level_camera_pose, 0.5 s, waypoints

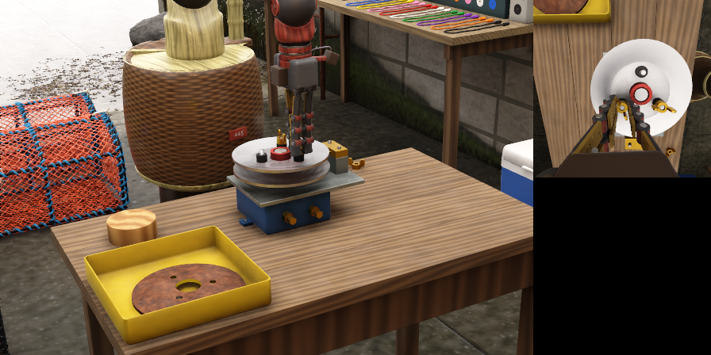R 39 557 1562, 0 100 -1, -47 0 88, 19. Base. Camera 727, -2 37 93, 100 4 0
R510639640500600499453500588019 B500500500

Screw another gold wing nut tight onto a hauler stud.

R510639641500600500560500580050
